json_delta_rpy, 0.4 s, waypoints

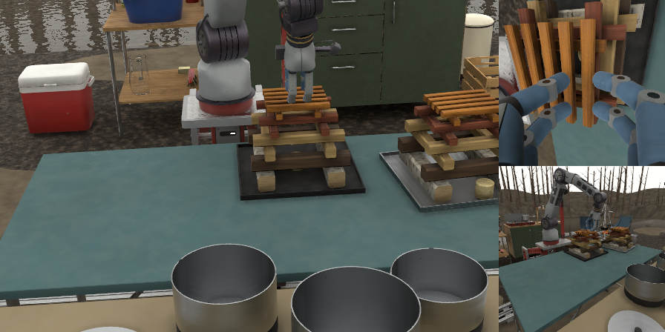R 704 172 236, -35 0 -94, 94 0 -35, 23, tips 18 -20 146, 18 19 146, -18 19 146, -18 -20 146. Base. Camera 2272 8 820, -90 2 -44, 5 100 -4

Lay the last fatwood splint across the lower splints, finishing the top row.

{"arm": {"position": {"x": -1.4, "y": 0.1, "z": 59.3}, "rotation": {"roll": 0.3, "pitch": -15.7, "yaw": 0.0}, "grip": 0.43, "thumb": {"thumb_x": 0.0, "thumb_y": -16.9, "thumb_z": 0.1}, "index": {"index_x": 0.0, "index_y": 17.5, "index_z": 0.1}, "middle": {"middle_x": 0.0, "middle_y": 17.3, "middle_z": 0.1}, "ring": {"ring_x": 0.0, "ring_y": -17.5, "ring_z": 0.1}}, "base": {"forward": 0.0, "left": 0.2, "turn_left": 0.0}}
